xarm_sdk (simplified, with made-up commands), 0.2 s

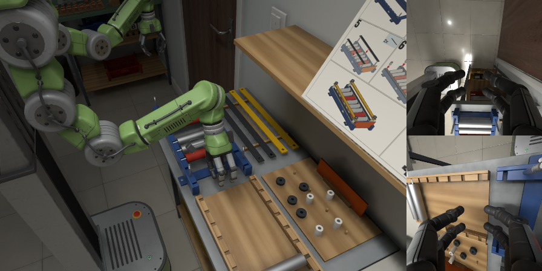R 438 -317 92, -1 -38 -92, 1 92 -38, 35, tips 18 -26 146, 18 26 146, -18 26 147, -18 -26 146. L 442 421 170, 0 0 -100, 100 0 0, 33, tips 18 25 147, 18 -25 147, -18 -25 147, -18 25 147. Base. Camera 190 -835 799, 25 69 -68, 92 -39 -5
right.set_servo_cartesian([437.6, -316.5, 92.4, -157.5, -0.2, 179.6])
right.set_gripper_position(238)
right.move_thumb(18.3, -25.5, 146.4)
right.move_index(18.4, 25.7, 146.4)
right.move_middle(-18.4, 25.9, 146.7)
right.move_ring(-18.4, -25.5, 146.4)
left.set_servo_cartesian([442.3, 420.7, 170.1, 180.0, 0.0, 90.0])
left.set_gripper_position(223)
left.move_thumb(18.4, 24.5, 146.5)
left.move_index(18.4, -24.5, 146.9)
left.move_middle(-18.4, -24.5, 146.9)
left.move_ring(-18.4, 24.5, 146.9)
base.move(0.0, 0.0, 0.0)

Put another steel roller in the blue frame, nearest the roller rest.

right.set_servo_cartesian([438.4, -370.3, 92.0, -157.0, -0.1, 179.6])
right.set_gripper_position(237)
right.move_thumb(18.3, -25.7, 146.5)
right.move_index(18.4, 25.4, 146.5)
right.move_middle(-18.4, 26.0, 146.8)
right.move_ring(-18.4, -25.9, 146.5)
left.set_servo_cartesian([442.4, 420.8, 170.1, 180.0, 0.0, 90.0])
left.move_index(18.4, -24.2, 146.9)
left.move_middle(-18.4, -24.2, 146.9)
left.move_ring(-18.4, 24.2, 146.9)
